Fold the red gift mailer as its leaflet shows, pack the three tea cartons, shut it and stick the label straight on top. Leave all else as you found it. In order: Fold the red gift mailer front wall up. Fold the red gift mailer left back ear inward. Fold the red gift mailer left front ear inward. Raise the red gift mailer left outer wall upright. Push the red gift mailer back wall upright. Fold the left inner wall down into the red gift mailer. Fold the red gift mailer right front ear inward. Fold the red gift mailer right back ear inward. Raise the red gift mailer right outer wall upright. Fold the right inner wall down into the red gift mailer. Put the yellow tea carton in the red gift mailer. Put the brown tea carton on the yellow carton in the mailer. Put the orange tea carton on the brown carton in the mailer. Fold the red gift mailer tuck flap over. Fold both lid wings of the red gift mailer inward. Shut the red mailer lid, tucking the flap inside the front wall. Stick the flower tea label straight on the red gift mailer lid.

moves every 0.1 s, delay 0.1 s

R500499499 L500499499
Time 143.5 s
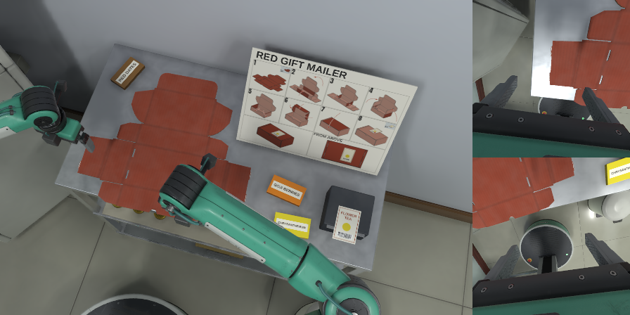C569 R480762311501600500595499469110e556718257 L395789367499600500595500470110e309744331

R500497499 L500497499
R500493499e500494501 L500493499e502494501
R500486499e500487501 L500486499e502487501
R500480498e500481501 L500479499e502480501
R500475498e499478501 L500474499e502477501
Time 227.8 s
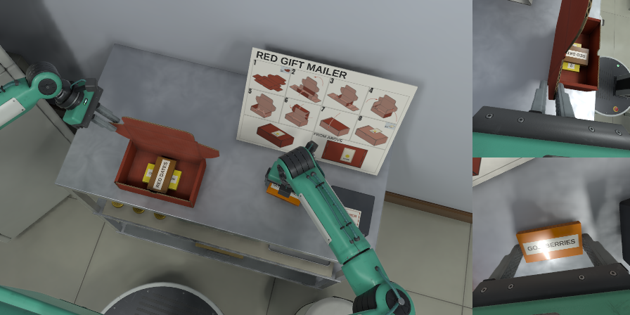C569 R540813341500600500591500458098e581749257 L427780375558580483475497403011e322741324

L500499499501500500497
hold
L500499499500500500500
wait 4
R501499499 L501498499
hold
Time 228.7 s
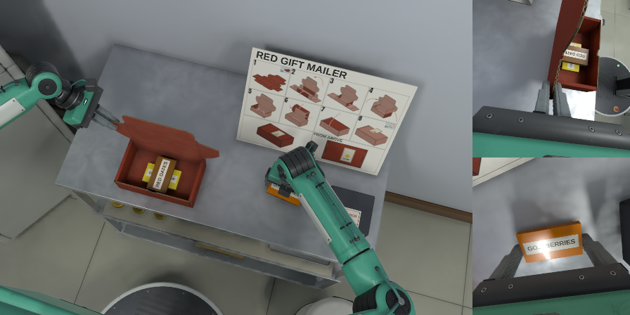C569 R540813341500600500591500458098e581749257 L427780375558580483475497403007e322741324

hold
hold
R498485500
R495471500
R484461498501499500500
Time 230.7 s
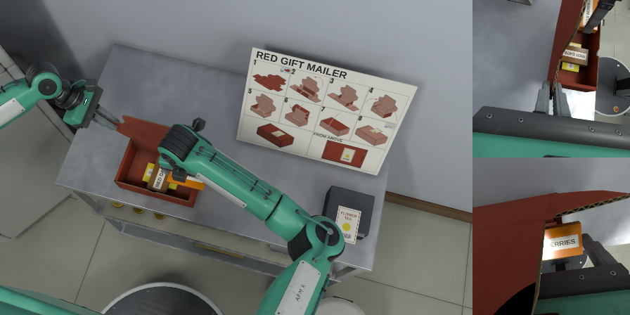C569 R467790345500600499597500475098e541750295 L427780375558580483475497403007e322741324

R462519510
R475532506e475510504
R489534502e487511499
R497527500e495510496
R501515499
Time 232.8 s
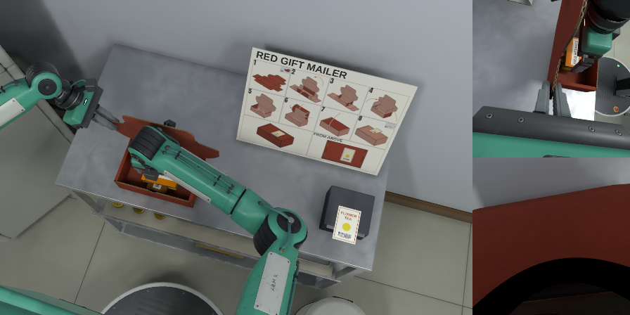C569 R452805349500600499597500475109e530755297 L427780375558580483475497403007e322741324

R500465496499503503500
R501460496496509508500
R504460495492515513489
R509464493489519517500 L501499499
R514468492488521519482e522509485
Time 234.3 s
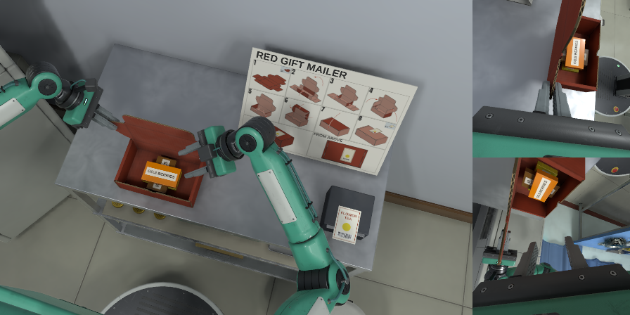C569 R476760343419558497519521404045e557771267 L427780375558580483475497403007e322741324

R527480512488521519500
R522484518488521519500
R515491526489520518500
R500500531492515514500
R481508532496508507500
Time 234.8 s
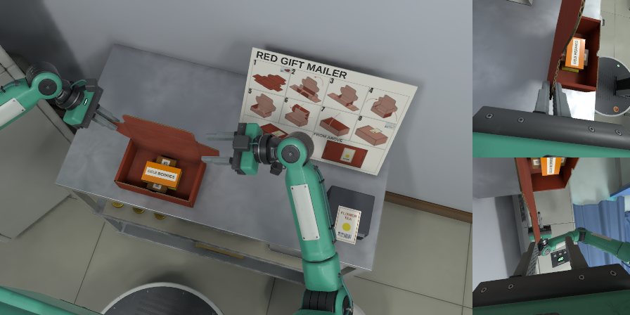C569 R487753353407530520479500402045e555777260 L427780375558580483475497403007e322741324

R469511526 L500499499500500500493
R468510515
R477506506501500499460
R490502500501500499460
R499500499500500500460
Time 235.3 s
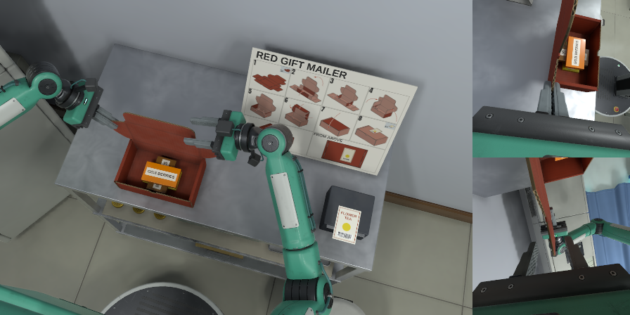C569 R474757363407527523475497403033e547778266 L427780375558580483475497403002e322741324

R501499498500500500478
R501499499
hold
hold
hold
R500499496508500498500
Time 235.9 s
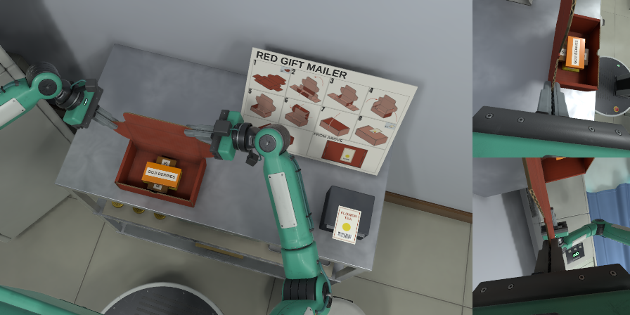C569 R474757363407528524475497403001e547779266 L427780375558580483475497403002e322741324

R499500493516500496500
R499501491523499494500
R498502490528499493500
R498503490532499492500
R498504490534499491500
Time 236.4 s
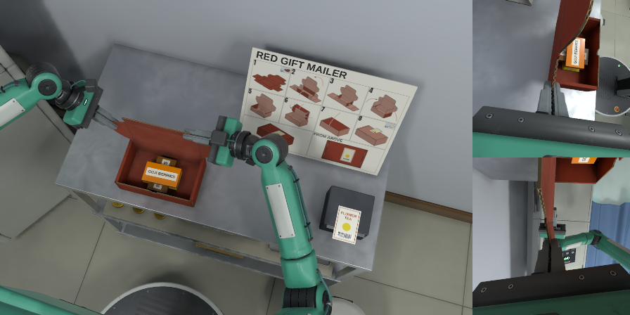C569 R473758360409526534476534409001e547783258 L427780375558580483475498403002e322741324

R498506490535499491500
R498507491536500491500
R498508492536500491500
R499508493535499491500
R499509494535499491500
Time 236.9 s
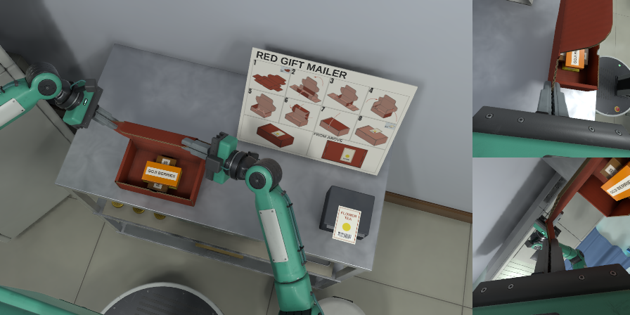C569 R472761356412516546484580442001e543790248 L427780375558580484475498403002e322741324

R499509495536500491500
R499509497536500491500
R500509498535500491500
R500509500535500491500
R500509500534500491500
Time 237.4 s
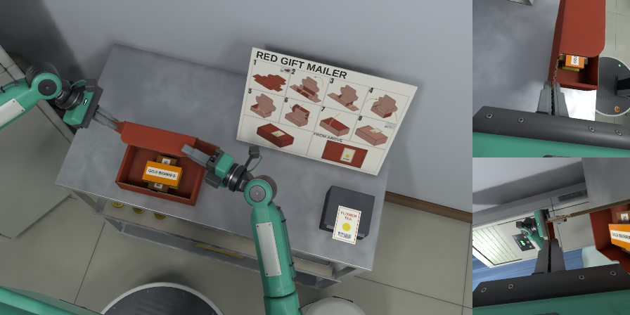C569 R472766354414499550499600501001e535796239 L427779375558580484475498403002e322741324

R500507502533500491500
R501507502532500492500
R501506503530500492500
R501505503526501494518
R501502502516501496500
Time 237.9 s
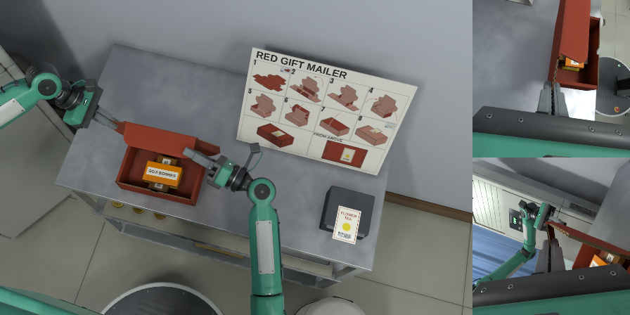C569 R472771356412483545514580558001e523800240 L427780375558580483475498403002e322741324

hold
hold
hold
hold
R512502493
R524504486501499498503
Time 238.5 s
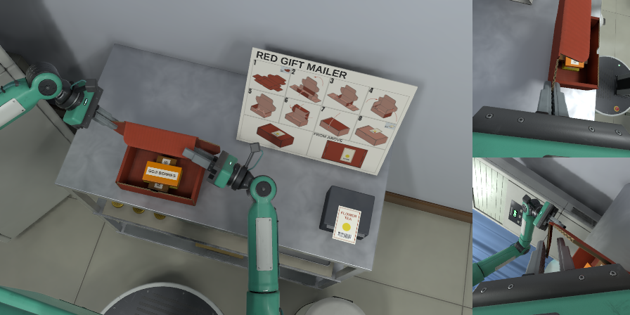C569 R473772356412481543516574565020e522800239 L427780375557580483475498403002e322741324

R532504482503496490500
R532503482506492481510
R528499482508489475500
R525497483509488472510
R525494486509488471500
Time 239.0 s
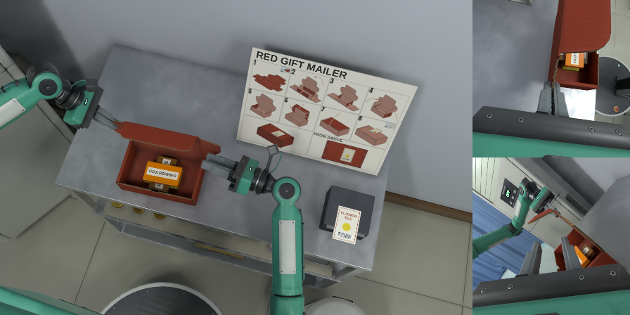C569 R487773348405504532527561574042e543793240 L427780375558580483475497403002e322741324

R525490490510488470510
R523486500510488471500
R519483509509488471507
R517481515509487470500
R513483516509488470500
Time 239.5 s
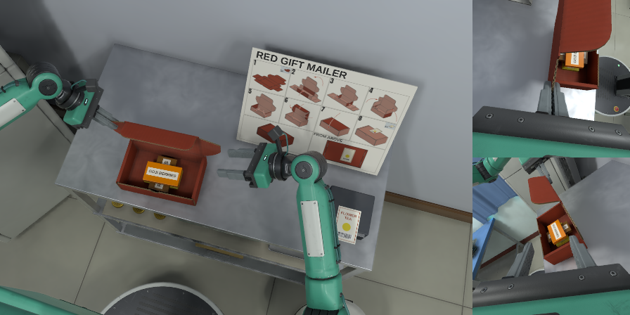C569 R499767348414549517535530589060e561775256 L427780375558580483475497403002e322741324

R502492517509488471500
R490504517509489473500
R479518514506492482500
R473527511503496491500
R475528507501499497500
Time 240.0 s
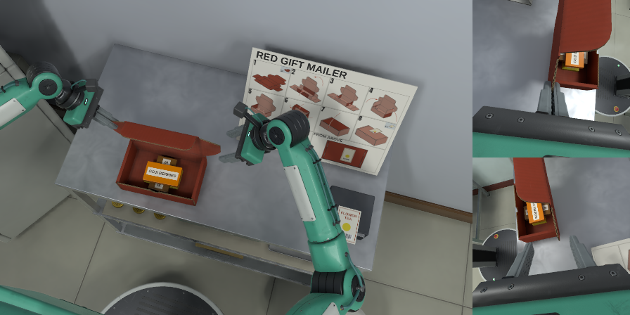C569 R497767356439578512525505597060e561764270 L427780375558580483475497403002e322741324

R482522504501500499460
R491513500501501500460
R497504499500501501460
R500499499500500501478
hold
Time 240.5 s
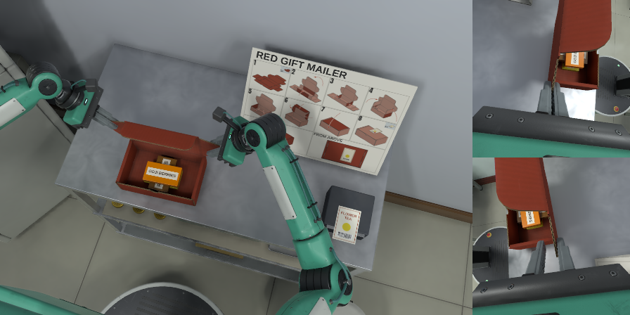C569 R488777358441580512525503597007e556767271 L427780375558580483475497403002e322741324

hold
L500499499500500500510
L500499499500500500507
hold
hold
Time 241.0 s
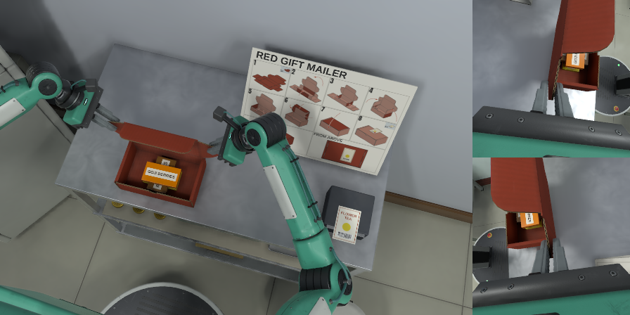C569 R488777358441580512524503597007e556767271 L427780375558580483475497403008e322741324

hold
hold
R500499496500508500500 L501498496500492500500
R499499494500517499500 L501498493500484500500
R497499491500525499500 L500498490501475500500
R496499490500530499500 L500498489501469501500
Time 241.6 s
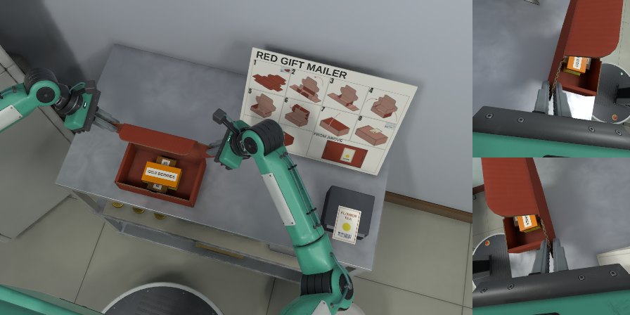C569 R488777357444580521540503592007e557769269 L427780373559580492490497400008e319740322

R494499490500534499500 L502499488500466501500
R493499492500536499497 L504499488500465500497
R491500493500536499500e480518494 L505500489500464500500
R491500494500536499505e474518500 L506500490500464501500
R491500495499537499500e469517504 L506500491500464501505
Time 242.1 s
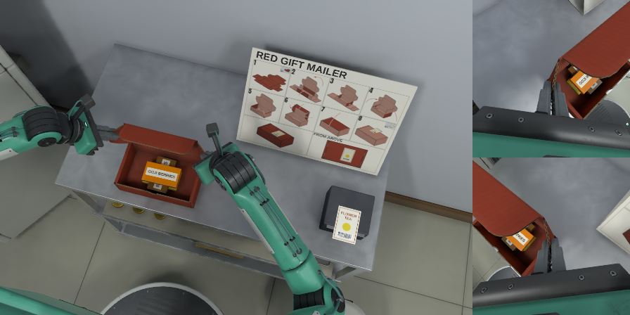C569 R484777353472581552589501546007e550779262 L428779368549581532556499417003e314740316

R490500496499536500500e465515510 L508499492500464500500
R490500497500535499497e461512513 L509499493500464500500
R490500498500534499500e460509515 L510499494500465500500
R491499500500532499503 L510499496500468500500
R491499500500528499495 L509499496500472501493
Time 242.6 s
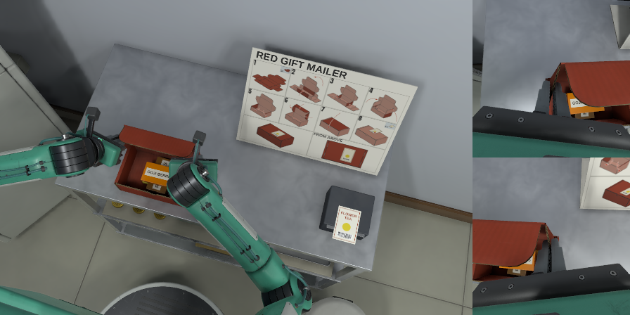C569 R479777352508581558599501486006e532785268 L432779365521581554594499465007e330754322

R494499499500518499500 L506499497500482501500
hold
R499499499
L501500498501500501500
R497501496504502499500 L501501495505498499500
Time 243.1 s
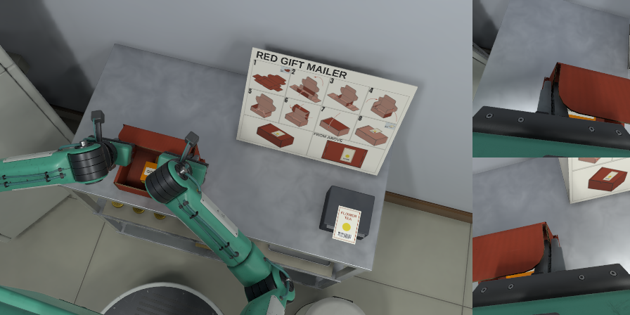C569 R478777352518581556595500470002e525785270 L433779364511581557598499481002e337758325

R496503492510505498500 L501504492510495498500
R495506488516505496500 L501506487516495496500
R495509486521504495500 L500509484521496495500
R495513484525502494500e519512469 L499512483525498494500e489515478
R495515484527500493500e522510467 L498515483527499494500e487514476
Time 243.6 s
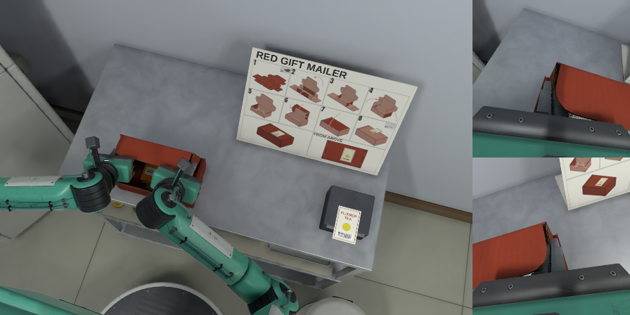C569 R476780347528559576592505462002e530791259 L432783359512558580599495489002e333765316

R496517485527499492500e521508467 L498517485527500495500
R496518486527499492500e517506470 L498518487526500495500
R497518489524499493500e513504477 L499517489523501496500
R497515492520499494500 L500515491519501497500
R498509495511499496500 L501510495511500499500
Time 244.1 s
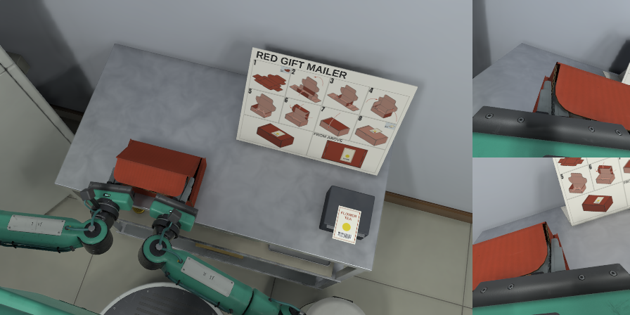C569 R474787341532520593593511465002e537793247 L431790353516519597598490485002e329770306

hold
R499501499
hold
L501501499499500502520
hold
hold
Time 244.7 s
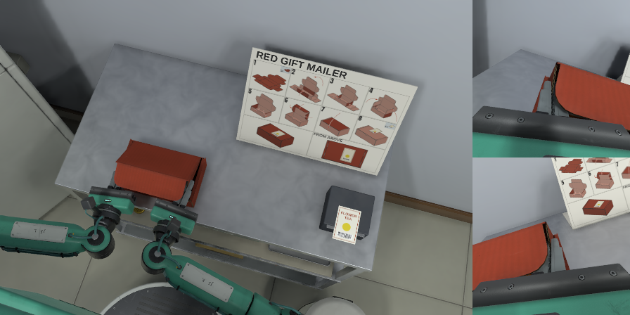C569 R474789341532513594593511466002e538794244 L431791352516512598598489485010e329772304

L501500499500500501500
L500500497
L496498486
L490496476
L474495482e476486491
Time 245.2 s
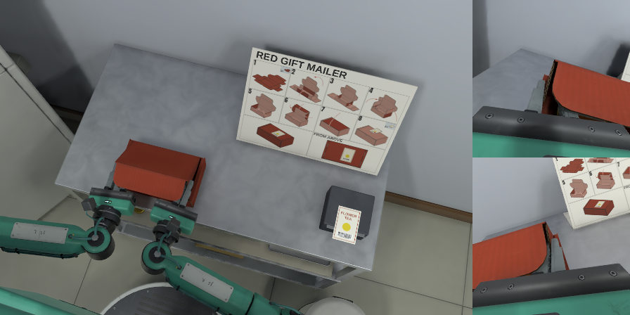C569 R474789341532513594594511467002e538794245 L430791349516513598598490485022e327773302

L461495496499502501500e462467495
L460495508494510508500
L470494513489518515500
L480487515486522519500
R501501499500500500500 L488481516485523520500
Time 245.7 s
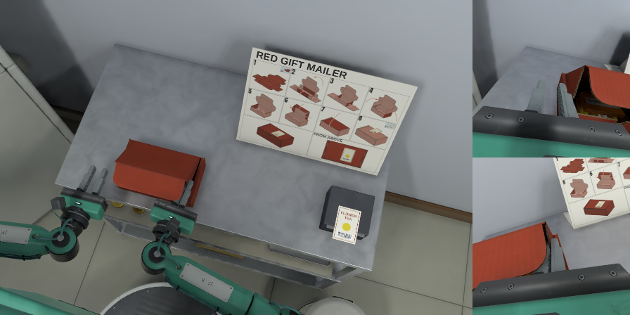C569 R474789341532513594594510467002e538794245 L413789350530526592595501468022e305745301

L496477515486522519500
L502476514486521518510
L507477509487520517500
L511477504487520516500
L514478499487520517508
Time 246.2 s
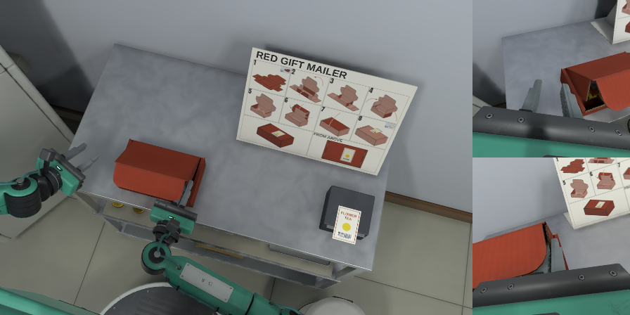C569 R474789341532512594594510467002e538794244 L412778358546557569575517436032e298724303

L519479494486521518500
L522482489485523519508e522491535
L524483487484524520500
L525486486485524520508
L527491486485524520500
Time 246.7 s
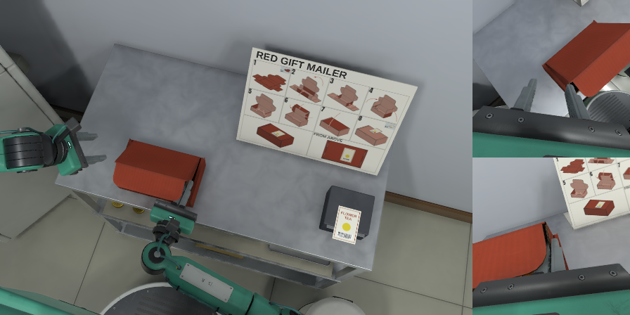C569 R474789341532512594594510467002e538794245 L422768355543584533538516409048e307718317

L528497486485524520507
L529503488485523519500
L529507488485523519500
L528509489485523520500
L527514490487520517500e562502528
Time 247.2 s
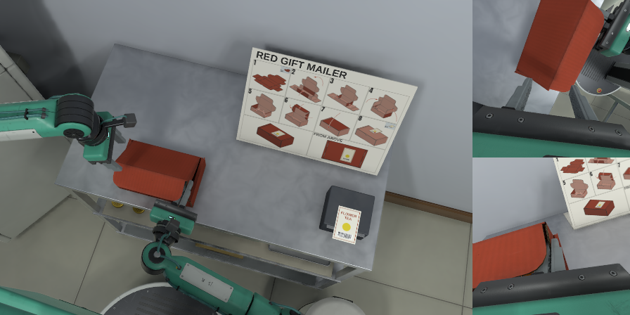C569 R474789340532512594594510467002e538794244 L436767349515599494494495400063e334717340

L528524490492512511500e550509518
L523530491497505505500e534514509
L515529494499502502500e520514504
L507521497
L503510499
